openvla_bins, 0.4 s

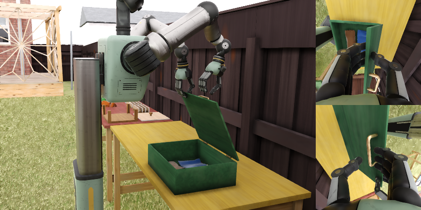R 257 -76 1509, -32 94 6, -89 -28 -36, 28, tips 0 -24 145, 23 22 146, 0 22 146, -23 22 146. L 153 -60 1626, 12 96 24, 94 -19 30, 4, tips 0 13 143, 23 -8 147, 0 -9 146, -23 -8 146. Base. Camera 634, 1 -98 -18

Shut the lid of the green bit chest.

125 135 128 128 129 130 43 128 131 127 128 126 128 128 126 128 128 126 128 128 128 128 128 128 128 0 128 128 128 128 129 127 128 128 128 128 128 128 128 128 128
